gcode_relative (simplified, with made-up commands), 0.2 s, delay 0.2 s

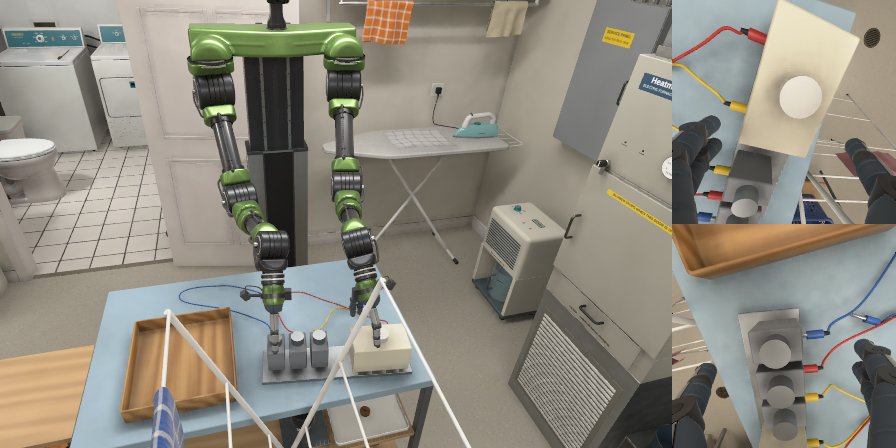R 739 -126 1001, 0 0 -100, -99 14 0, 126, tips 0 -75 145, 12 74 147, -12 74 146. L 790 116 1003, 12 1 -99, 99 11 13, 119, tips 0 69 146, 12 -68 147, -12 -67 146. Base. Camera 1575 -203 1889, -80 23 -55, 25 97 4

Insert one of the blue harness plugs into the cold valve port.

T1 G91 G1 X-0.9 Y-1.0 Z-14.1
T2 G91 G1 X0.1 Y1.9 Z-11.8 A-0.2 B0.8 C0.0 S126.1
